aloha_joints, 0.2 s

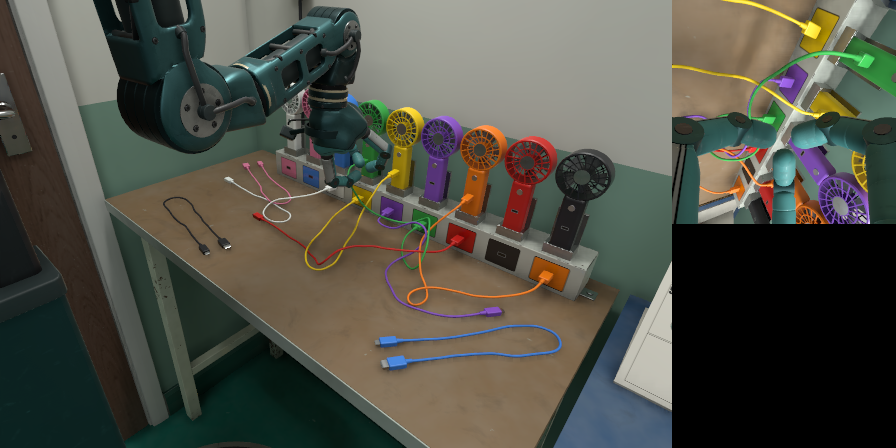R joints -5 -2 110 1 -113 13, 436 13 141, 57 -8 -82, 81 -10 58, 15, tips 0 -16 137, 14 8 136, -13 8 136. Torso joints 831. Base. Camera -111 -419 439, 64 58 -50, 68 -73 1
[-0.086, -0.034, 1.918, 0.013, -1.969, 0.220, 0.10, 0.000, -0.016, 0.137, 0.014, 0.008, 0.136, -0.013, 0.008, 0.136, 0.831, 0.000, 0.000, 0.000]

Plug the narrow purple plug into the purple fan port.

[0.070, -0.053, 1.906, 0.006, -1.972, 0.149, 0.10, 0.000, -0.016, 0.137, 0.013, 0.008, 0.137, -0.014, 0.007, 0.136, 0.831, 0.000, 0.000, 0.000]
